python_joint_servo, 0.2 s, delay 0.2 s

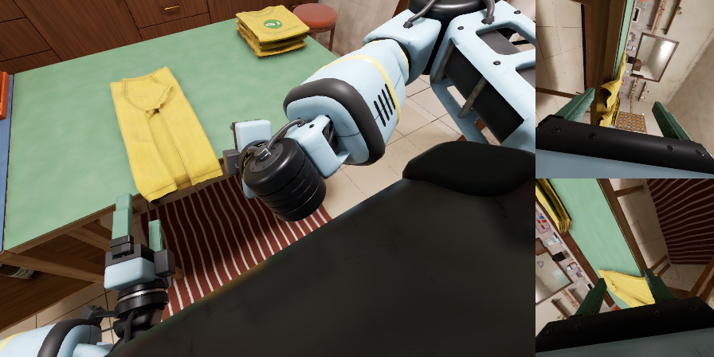R joints 126 33 -106 142 31 -101 34, 468 -126 64, 81 -5 -59, -56 23 -79, 67. L joints 94 34 -115 136 -45 -99 8, 442 84 28, 98 -21 0, 0 -1 100, 101. Torso joints 330. Base. Head -30 58. Camera 198 -35 395, 46 -27 -85, -50 -87 0
right.servo_j([2.193, 0.574, -1.852, 2.474, 0.545, -1.771, 0.597])
right.gripper.move(0.067)
left.servo_j([1.646, 0.594, -2.014, 2.375, -0.783, -1.725, 0.144])
left.gripper.move(0.101)
torso.move(0.330)
base.move(0.000, 0.000, 0.000)
head.move(-0.524, 1.011)

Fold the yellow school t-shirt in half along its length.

right.servo_j([2.192, 0.511, -2.041, 2.513, 0.240, -1.803, 0.574])
left.servo_j([1.637, 0.584, -2.013, 2.357, -0.788, -1.722, 0.149])
left.gripper.move(0.092)
head.move(-0.521, 1.011)
